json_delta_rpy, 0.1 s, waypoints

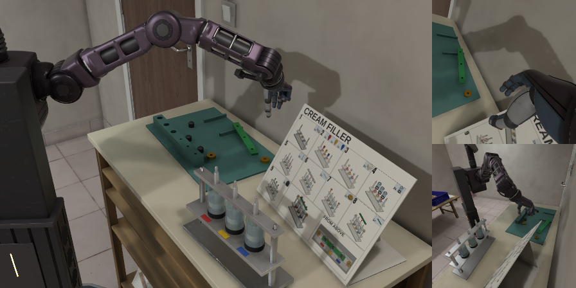R 84 -725 258, 1 0 -100, 86 -51 1, 47, tips 12 10 105, 20 68 106, 6 69 106, -8 33 56, -18 33 50. Base. Camera -1090 -518 862, 85 -3 -52, -4 -100 -1

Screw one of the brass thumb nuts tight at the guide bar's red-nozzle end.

{"arm": {"position": {"x": -0.8, "y": -0.4, "z": -0.1}, "rotation": {"roll": 0.0, "pitch": -0.2, "yaw": 0.3}, "thumb": {"thumb_x": 0.1, "thumb_y": 0.1, "thumb_z": 0.0}, "index": {"index_x": 0.0, "index_y": 0.7, "index_z": 0.0}, "middle": {"middle_x": -0.1, "middle_y": 0.6, "middle_z": -0.5}, "ring": {"ring_x": -0.1, "ring_y": 0.0, "ring_z": 0.2}, "little": {"little_x": 0.4, "little_y": 0.5, "little_z": -1.1}}, "base": {"forward": -0.2, "left": 0.0, "turn_left": 1.5}}
